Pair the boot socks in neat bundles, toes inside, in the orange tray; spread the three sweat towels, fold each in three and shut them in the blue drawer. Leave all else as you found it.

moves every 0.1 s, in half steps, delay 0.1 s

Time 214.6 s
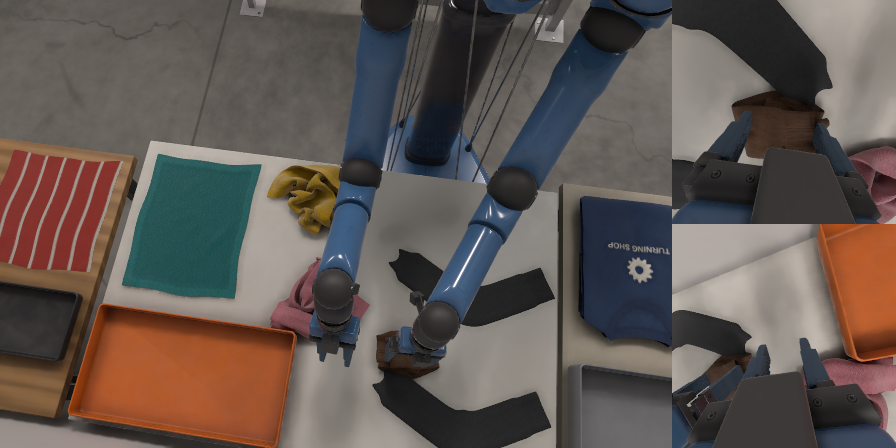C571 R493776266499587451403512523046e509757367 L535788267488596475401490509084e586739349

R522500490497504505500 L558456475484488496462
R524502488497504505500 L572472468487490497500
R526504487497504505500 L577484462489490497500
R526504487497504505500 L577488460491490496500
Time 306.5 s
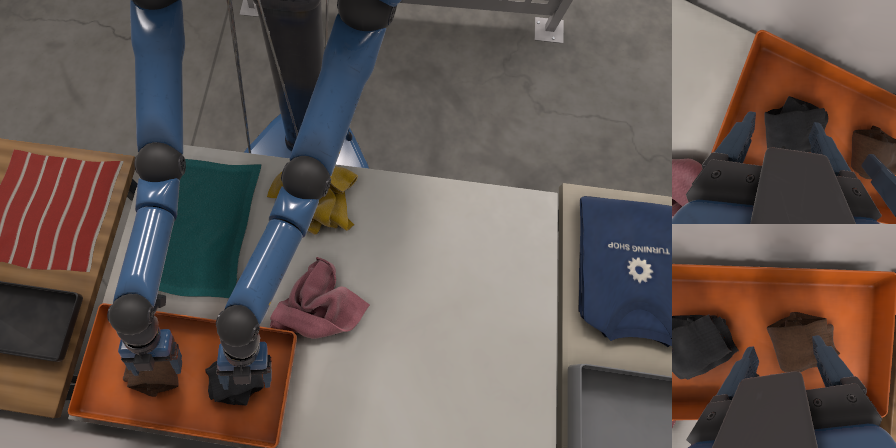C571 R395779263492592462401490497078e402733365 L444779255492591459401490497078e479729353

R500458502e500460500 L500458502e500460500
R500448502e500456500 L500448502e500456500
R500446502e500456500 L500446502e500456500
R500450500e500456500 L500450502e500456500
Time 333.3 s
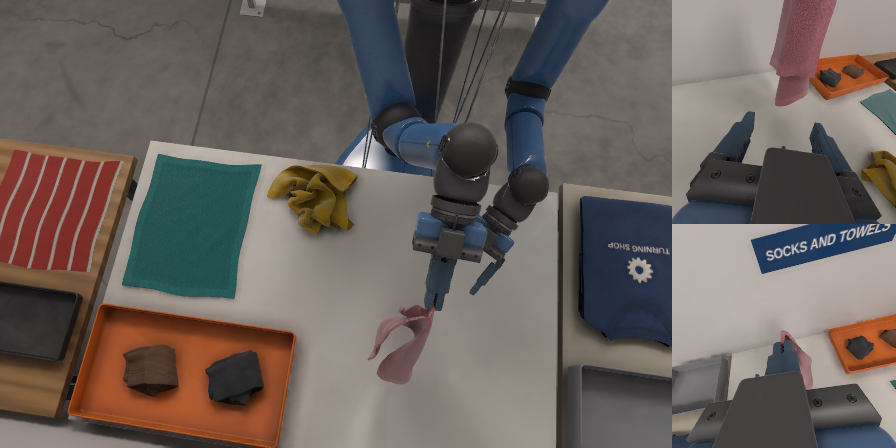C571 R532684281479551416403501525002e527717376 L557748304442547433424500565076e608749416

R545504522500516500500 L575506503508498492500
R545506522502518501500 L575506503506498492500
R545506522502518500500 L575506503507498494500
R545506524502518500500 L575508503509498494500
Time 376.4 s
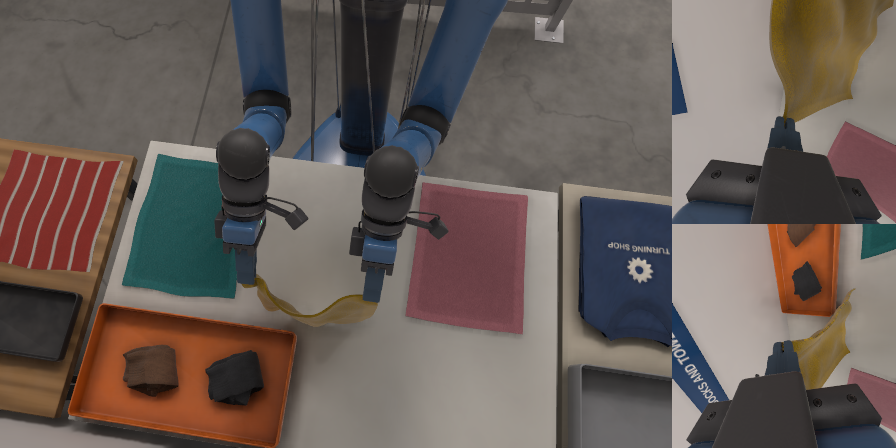C571 R455706294490575435510566574002e460719387 L509706285489575435513566574002e539717374

R500490485 L500488485
hold
hold
hold
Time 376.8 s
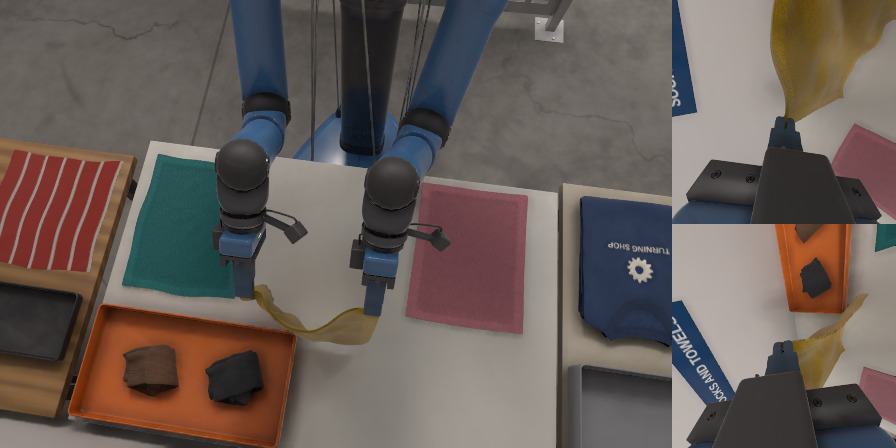C571 R456704290490574434512567573002e460718385 L509704282490574434512567574002e539716373

hold
hold
hold
hold
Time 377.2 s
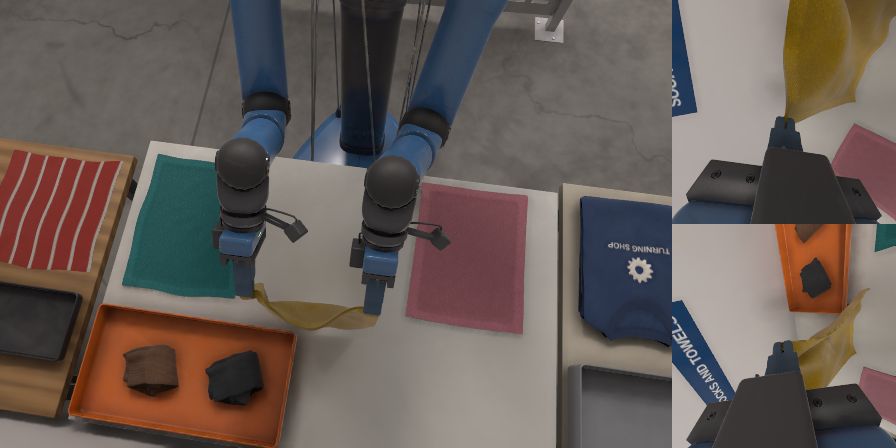C571 R456704290490574434512567573002e460718386 L509704282490575434512567574002e539716373

hold
hold
hold
hold
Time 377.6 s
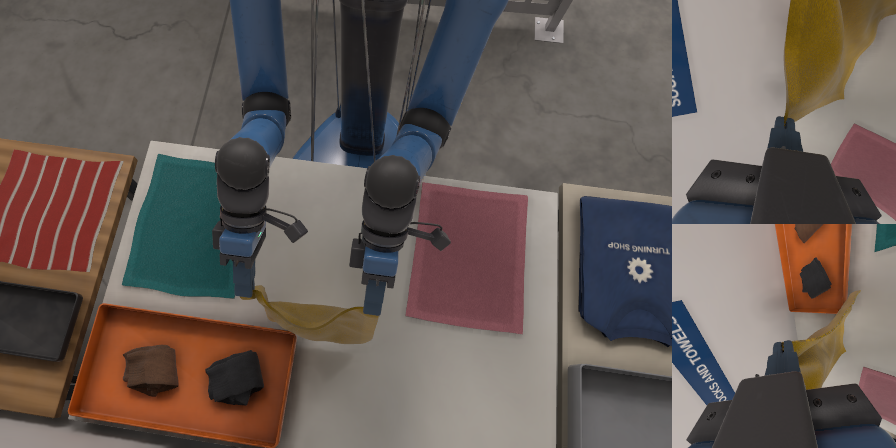C571 R456704291490574434512567573002e460718386 L509704282490575434512567574002e539716373

R500498500
hold
hold
hold
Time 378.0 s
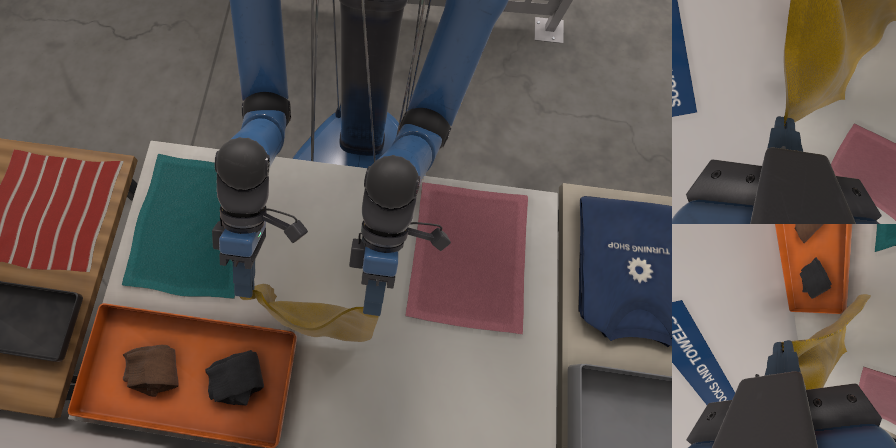C571 R456704290490574434512567573002e460718385 L509704282490575434512567574002e539716373

hold
hold
hold
hold
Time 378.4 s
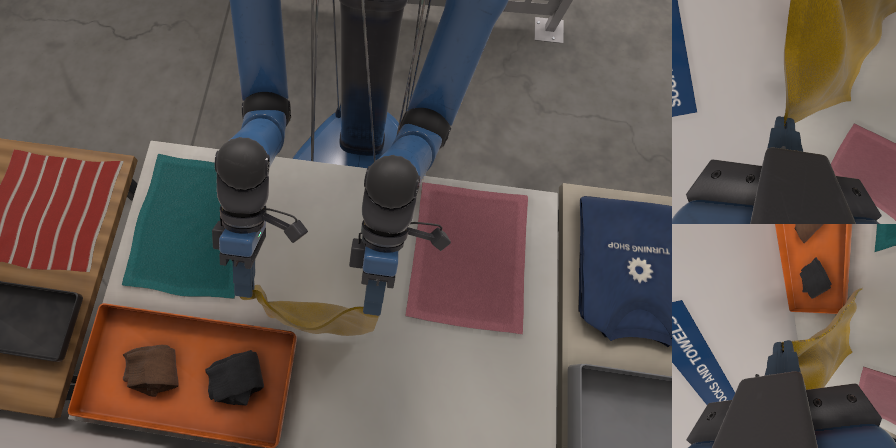C571 R456704290490574434512567573002e460718385 L509704282490575434512567574002e539716373

hold
hold
hold
hold
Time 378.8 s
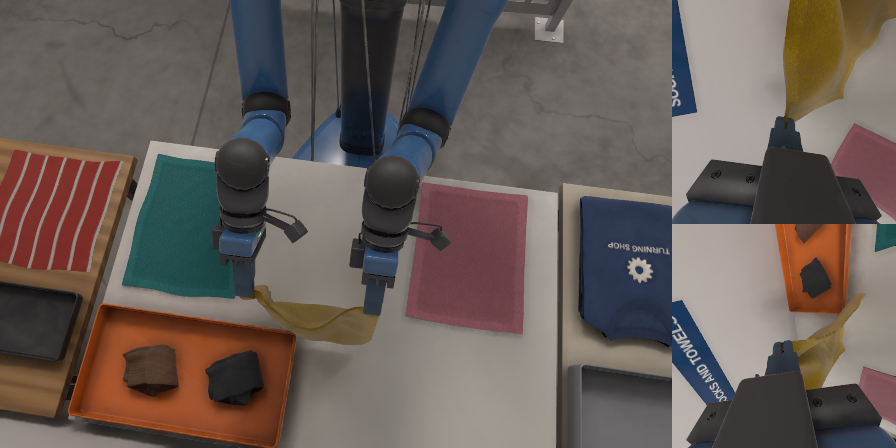C571 R456704290490574434512567573002e460718385 L509704282490575434512567574002e539716373

hold
hold
hold
hold
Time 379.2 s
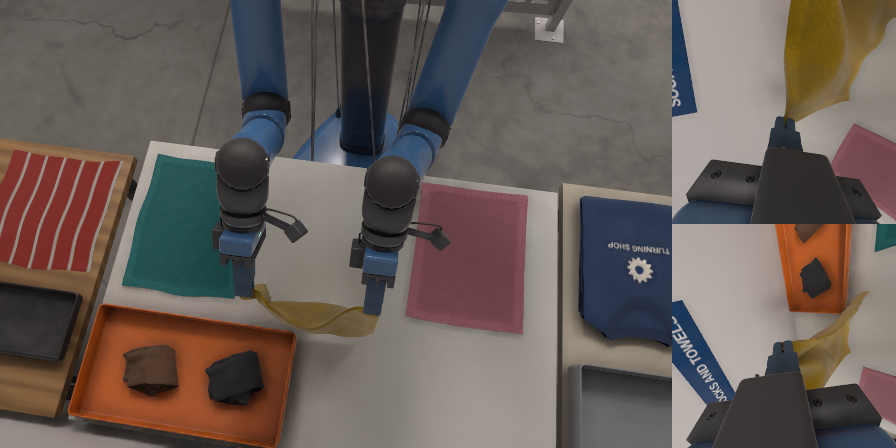C571 R456704290490574434512567573002e460718385 L509704282490575434512567574002e539716373

hold
hold
hold
hold
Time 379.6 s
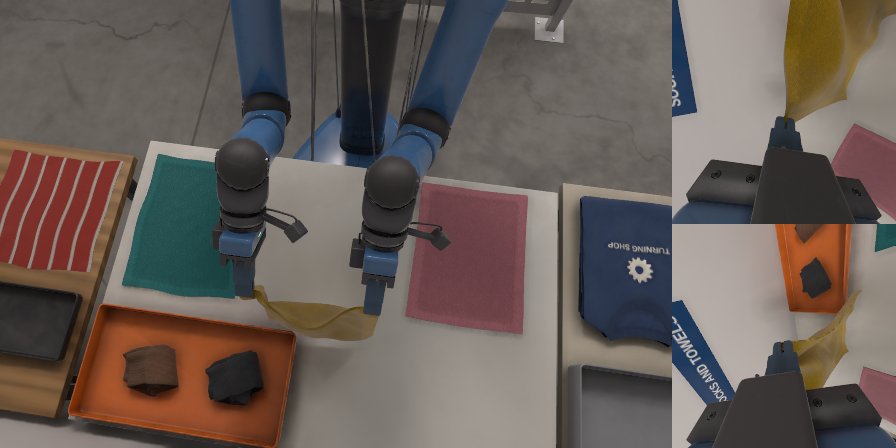C571 R456704290490574434512567573002e460718385 L509704282490575434512567574002e539716373

hold
hold
hold
hold
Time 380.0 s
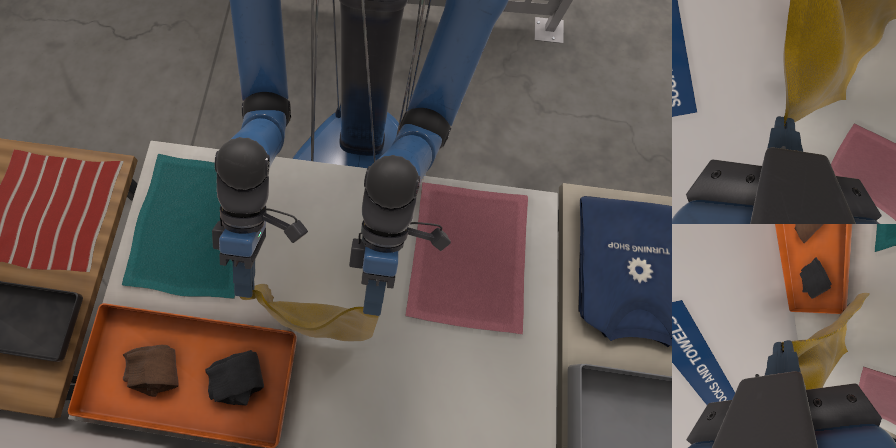C571 R456704290490574434512567573002e460718385 L509704282490575434512567574002e539716373

hold
hold
hold
hold
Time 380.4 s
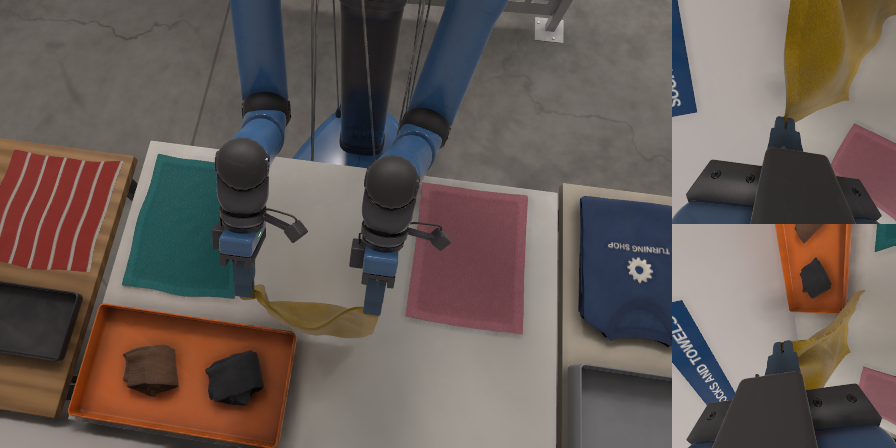C571 R456704290490574434512567573002e460718385 L509704282490575434512567574002e539716373

hold
hold
hold
hold
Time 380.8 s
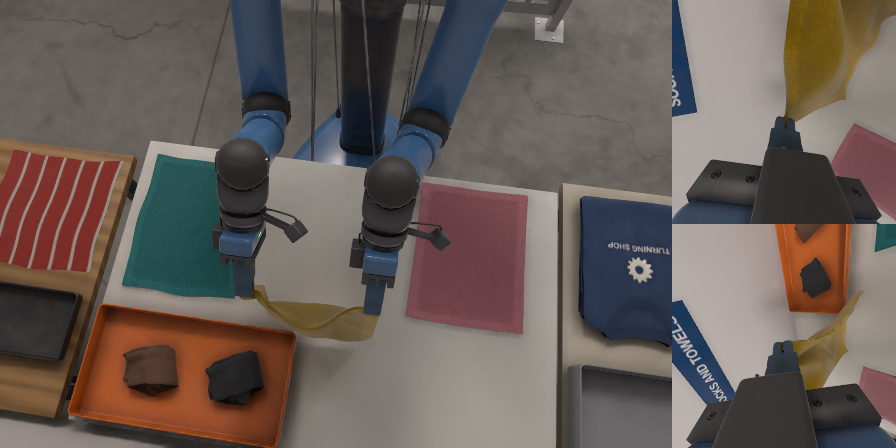C571 R456704290490574434512567573002e460718385 L509704282490575434512567574002e539716373

hold
R498514507 L507514504
R495530514 L513530511
R496542526 L516542521
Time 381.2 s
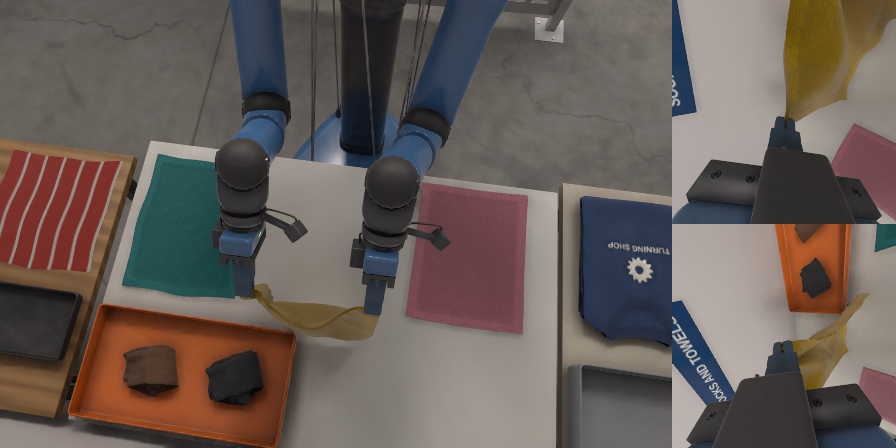C571 R455707291490574434512567573002e460720388 L510706283490575434512567574002e540718375

R499548535502500500500 L517548533
R502548547 L515548544502500500500
R504544555504502499500 L513542552
R506540556 L512540555502498500500
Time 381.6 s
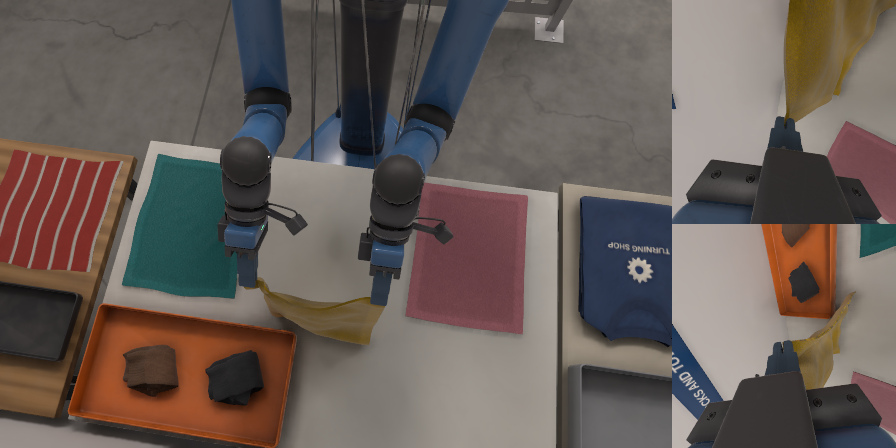C571 R455718301490575435512566574002e460728399 L513718292490575435512566574002e545727385

R508538556504500499500 L510540555504498499500
R508540556 L510540555504500499500
R509544553504500499500 L509542553
R509546551 L509546551502500500500
